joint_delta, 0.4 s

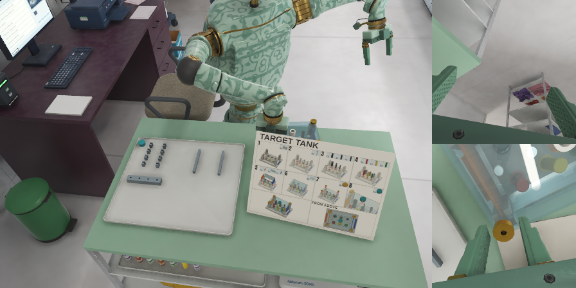R joints 123 36 -125 103 127 -80 127, 491 -196 114, 1 -1 -100, 72 69 0, 36. L joints 132 85 -107 127 120 -103 74, 428 378 231, 38 0 -92, 0 100 0, 110. Torso joints 305. Base. Camera 1189 -738 1056, -62 28 -73, 49 87 -8

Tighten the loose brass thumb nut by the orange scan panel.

R434537594505474429067500 B500500500
